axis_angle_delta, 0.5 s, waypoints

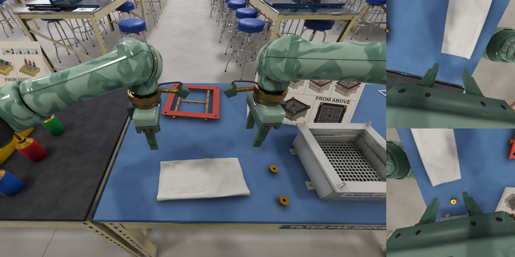R 467 -168 199, 0 0 -100, 100 6 0, 57. L 459 106 196, 0 0 -100, -100 -5 0, 56. Base. Head 0 46. Camera 148 1 550, 69 0 -72, 0 -100 0

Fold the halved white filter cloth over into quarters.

right position: 1.1 0.1 -4.1; rotation: 0.00 0.01 1.00 35.1; gripper: 4.8
left position: -2.4 -9.4 -4.0; rotation: -0.01 -0.07 1.00 35.3; gripper: 4.7
base: 0.0 0.0 0.0
